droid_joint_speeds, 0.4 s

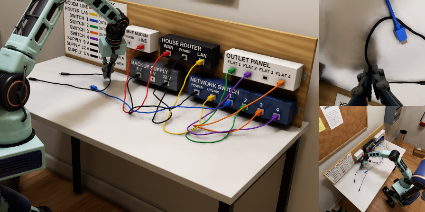R joints -26 38 2 86 29 44 -74, 544 375 844, 6 43 -90, -99 14 0, 3. Torso joints 229. Base. Camera -267 -1205 1492, 52 75 -41, 83 -55 4

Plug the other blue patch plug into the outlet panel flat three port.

[0.02, 0.04, 0.01, 0.05, 0.02, -0.10, -0.02, 1.00, 0.000, 0.000, 0.000, 0.000]
